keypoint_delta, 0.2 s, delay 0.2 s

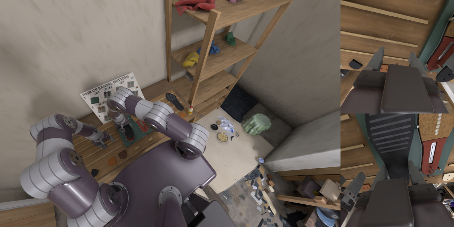R -331 816 353, 0 100 0, 82 0 57, 59. L -455 837 240, 0 100 0, 82 0 57, 70. Base. Camera 910, 1 86 51, 100 -1 0

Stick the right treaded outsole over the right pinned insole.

R490510493507499506491500494 L500500500 B500500500
